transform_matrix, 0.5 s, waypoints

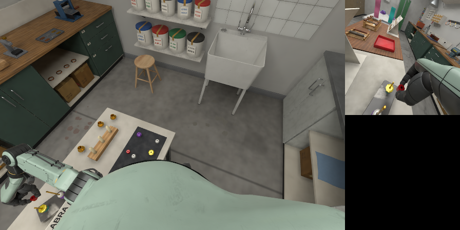R 386 564 153, -15 -7 -99, -39 92 -1, 7, tips 20 39 149, 21 76 150, 8 53 80, -13 51 71. Base. Camera 97 -22 953, 53 -18 -83, -32 -95 0
matrix: -0.910 -0.388 -0.146 0.386 -0.381 0.922 -0.071 0.564 0.162 -0.009 -0.987 0.153; gripper: 0.007; thumb: 0.020 0.039 0.149; index: 0.021 0.076 0.150; middle: 0.008 0.053 0.080; ring: -0.013 0.051 0.071
base: 0.000 0.000 0.000

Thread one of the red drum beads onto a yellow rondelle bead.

matrix: -0.910 -0.388 -0.145 0.379 -0.384 0.921 -0.059 0.571 0.157 0.002 -0.988 0.149; gripper: 0.000; thumb: 0.021 0.045 0.148; index: 0.022 0.070 0.149
